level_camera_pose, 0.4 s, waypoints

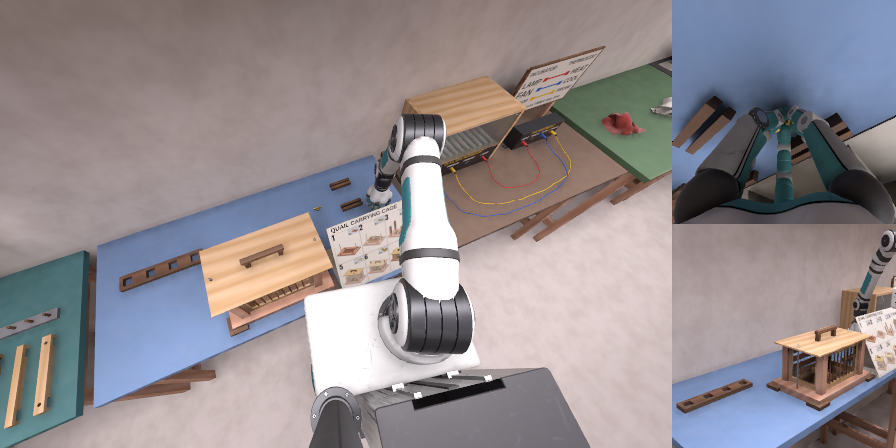R 184 986 655, 0 100 0, 32 0 -95, 10, tips 0 -6 147, 10 -2 150, 8 13 146, -9 14 146, -11 -2 148. Base. Camera 1004, 0 87 50, 100 0 0
R546746414500600500532500405010t500500500i500500500m500500500r500500500l500500500 B500500500

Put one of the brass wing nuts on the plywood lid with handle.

R546707412500600500532500405000t500509495i482504489m493489493r507491494l515504490
